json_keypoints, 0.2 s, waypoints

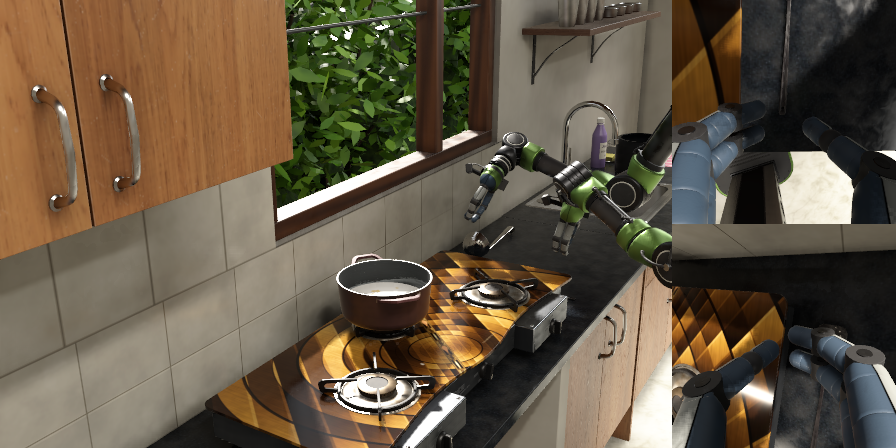R 648 -291 960, 44 31 -85, -8 -92 -38, 8, tips 0 -13 145, 12 12 146, -12 12 146. L 391 -196 922, 15 -20 -97, -33 -93 14, 31, tips 0 25 145, 12 -24 147, -12 -24 147. Base. Camera 402 1791 1638, 28 -91 -32, -96 -28 -4
{"right": {"points": [595.6, -328.0, 1061.1, 648.9, -278.3, 964.8, 646.7, -303.8, 954.4], "thumb": [0.0, -12.9, 145.4], "index": [11.5, 12.2, 146.3], "middle": [-11.5, 11.5, 146.4]}, "left": {"points": [372.1, -171.4, 1037.7, 382.0, -219.8, 925.4, 399.1, -172.1, 918.0], "thumb": [0.0, 24.7, 145.1], "index": [11.5, -23.6, 146.6], "middle": [-11.5, -23.8, 146.6]}, "base": [0.0, 0.0, 0.000]}

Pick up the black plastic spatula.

{"right": {"points": [595.6, -326.9, 1061.3, 649.3, -277.8, 965.0, 647.1, -303.4, 954.6], "thumb": [0.0, -13.8, 145.5], "index": [11.5, 12.5, 146.3], "middle": [-11.5, 12.3, 146.5]}, "left": {"points": [372.7, -171.0, 1037.6, 382.4, -219.7, 925.4, 399.7, -171.5, 917.9], "thumb": [0.0, 24.9, 145.2], "index": [11.5, -23.9, 146.7], "middle": [-11.5, -24.2, 146.7]}, "base": [4.1, -34.8, 0.020]}
